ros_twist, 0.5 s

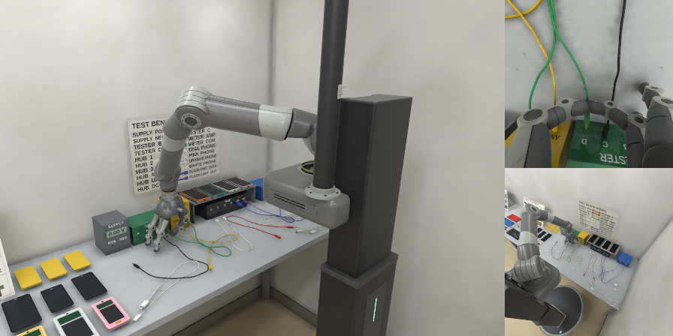R 617 215 30, 5 -5 -100, -8 100 -5, 0, tips 0 -13 158, 30 95 176, 0 7 160, -30 94 176. Base. Camera -559 854 721, 71 -64 -30, -67 -74 1

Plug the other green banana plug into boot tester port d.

twist: {linear: {x: 0.022, y: -0.002, z: -0.001}, angular: {x: 0.00, y: 0.00, z: 0.00}}
gripper: {position: 0.000}
thumb: {thumb_x: 0.000, thumb_y: 0.003, thumb_z: 0.000}
index: {index_x: 0.000, index_y: 0.000, index_z: 0.000}
middle: {middle_x: 0.000, middle_y: -0.002, middle_z: -0.002}
ring: {ring_x: 0.000, ring_y: 0.000, ring_z: 0.000}
cmd_vel: {linear: {x: 0.000, y: 0.000}, angular: {z: 0.000}}
